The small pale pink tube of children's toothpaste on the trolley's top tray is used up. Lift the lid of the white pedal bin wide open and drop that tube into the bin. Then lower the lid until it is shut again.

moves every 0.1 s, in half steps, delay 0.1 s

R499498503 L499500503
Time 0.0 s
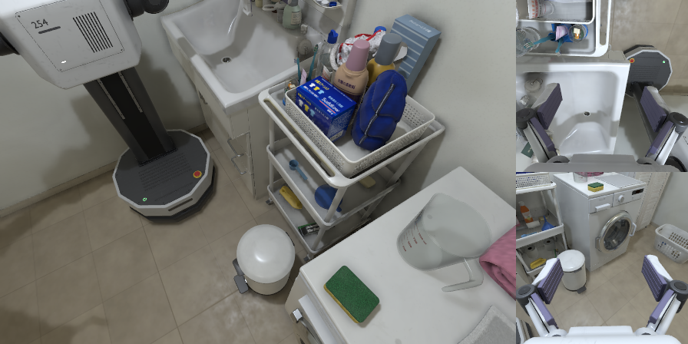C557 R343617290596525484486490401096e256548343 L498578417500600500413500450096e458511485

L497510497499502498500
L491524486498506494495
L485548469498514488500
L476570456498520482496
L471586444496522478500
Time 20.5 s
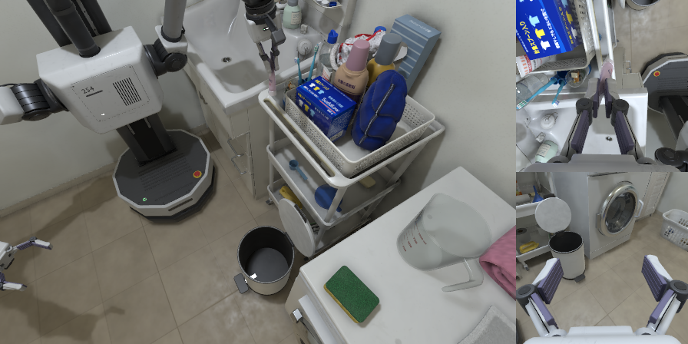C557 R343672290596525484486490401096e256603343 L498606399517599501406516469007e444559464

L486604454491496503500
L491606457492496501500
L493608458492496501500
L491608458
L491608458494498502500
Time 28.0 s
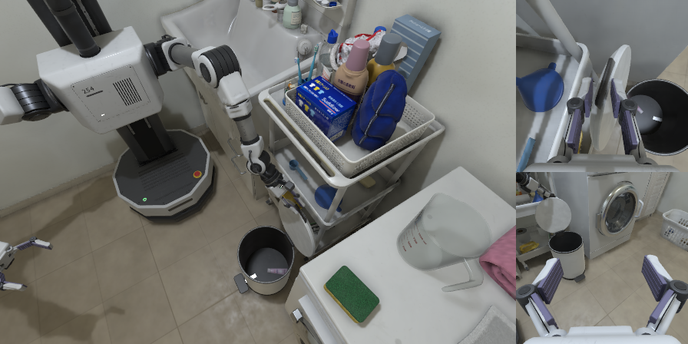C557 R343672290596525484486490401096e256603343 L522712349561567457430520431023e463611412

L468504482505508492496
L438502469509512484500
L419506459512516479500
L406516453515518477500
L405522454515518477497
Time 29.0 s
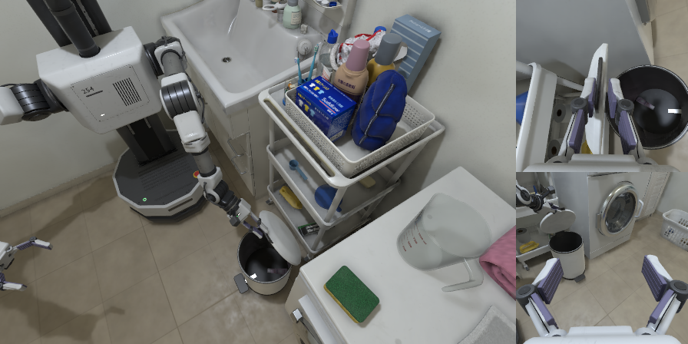C557 R343672290596525484486490401096e256603343 L487724330569555453428556458016e435624392

L428564464512526474503
L435568468512528474500
L441570472512530474500
L451568475513530476500
L456570480513532478503
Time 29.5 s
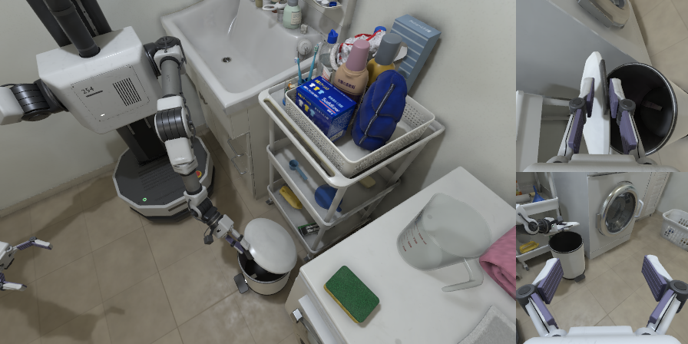C557 R343672290596525484486490401096e256603343 L471741321569545444436575481019e425644387

L463570481514530480500
L469572486516530479500
L476572485517530481500
L481570488519530481503
L486566490519528482500
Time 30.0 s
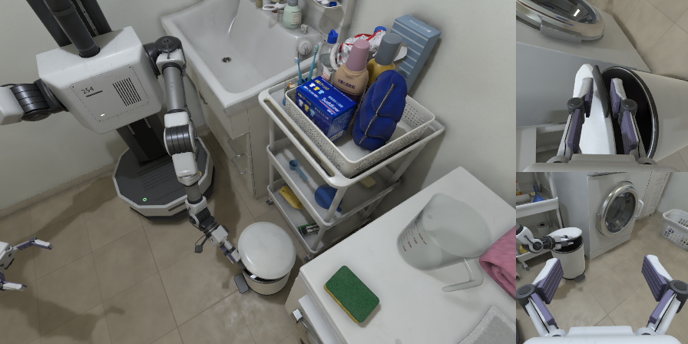C557 R343672290596525484486490401096e256603343 L462758316561542433448585507025e424664389

L487564494520526484500
L492558496518522485500
L497552497515518484500
L499542498512510485500
L500532500509504488500
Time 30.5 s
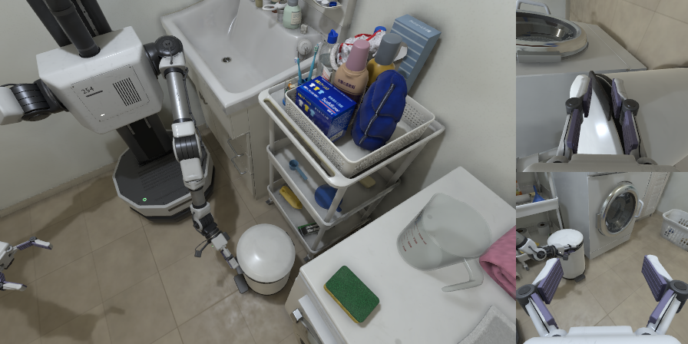C557 R343672290596525484486490401096e256603343 L459774314555545429464589528026e424682395

L501522502505500492500
L501514504504500494500
L503508503502500495500
L503504501
L501504502
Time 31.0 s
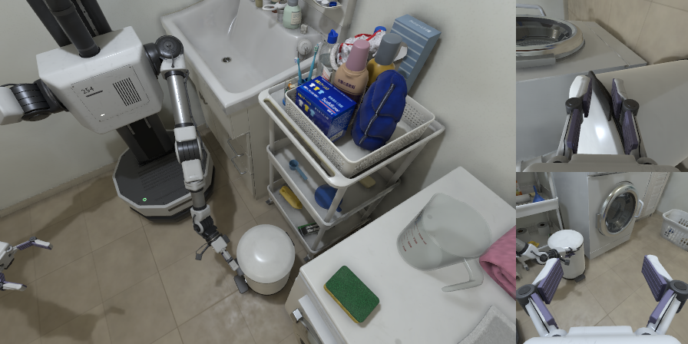C557 R343672290596525484486490401096e256603343 L459779314558544431470590532026e422693401

L501502502501500497500
L501502504
L498502505501502497500
L488496515
L478488527501500497521
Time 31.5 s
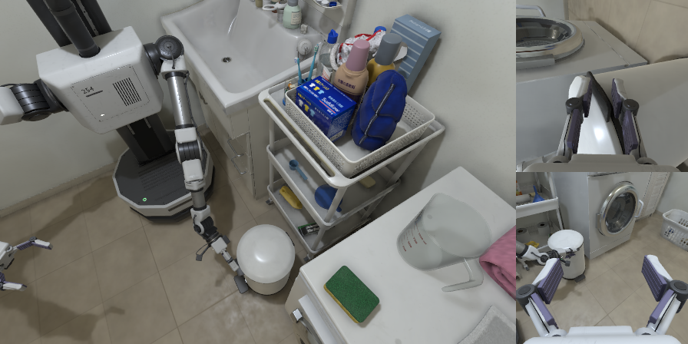C557 R343672290596525484486490401096e256603343 L459780314558544431472590533026e420698404

L467472539
L462462548500500500540
L474440552500500500538
L492426554500500500536
L508418546
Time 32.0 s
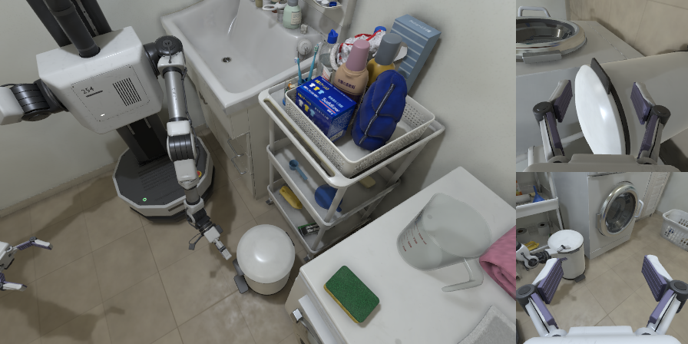C557 R343672290596525484486490401096e256603343 L452772324558543431473590534078e421678393

L515426537
L514450521498498501500
hold
L501496502500498500500
L501496502
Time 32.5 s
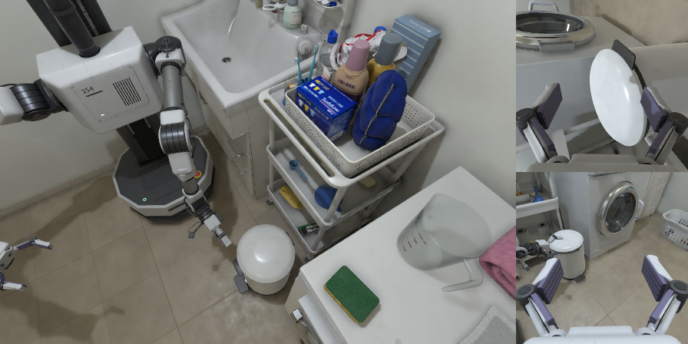C557 R343672290596525484486490401096e256603343 L454760330558543431472590533096e422660388

hold
hold
hold
hold
hold
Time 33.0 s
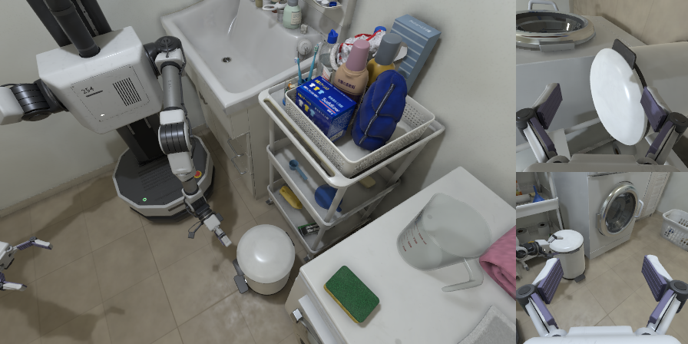C557 R343672290596525484486490401096e256603343 L454760330558543431472590533096e421660388

hold
hold
hold
hold
hold
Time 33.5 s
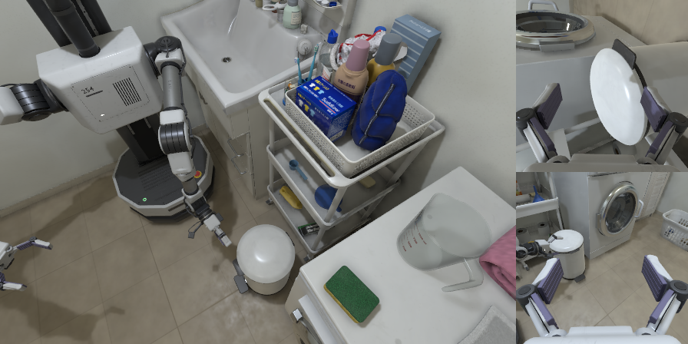C557 R343672290596525484486490401096e256603343 L454760330558543431472590533096e421660388

done
